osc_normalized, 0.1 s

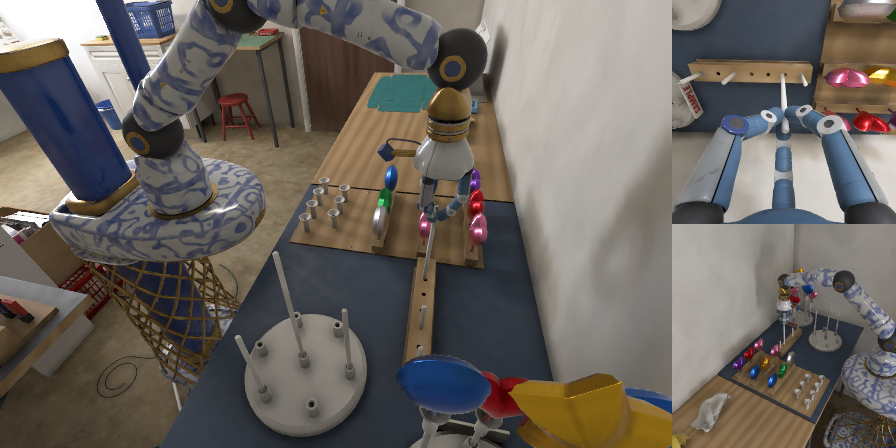R 632 -39 219, 1 0 -100, 50 87 1, 3, tips 0 -9 147, 9 4 147, -8 4 148. Base. Camera 601 -533 600, -23 73 -64, 97 24 -7

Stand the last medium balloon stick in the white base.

[0.000, 0.000, 0.000, 0.000, 0.000, 0.000, 1.00, 0.000, 0.000, 0.000, 0.000, 0.000, 0.000, 0.000, 0.000, 0.000, 0.000, 0.000, 0.000]
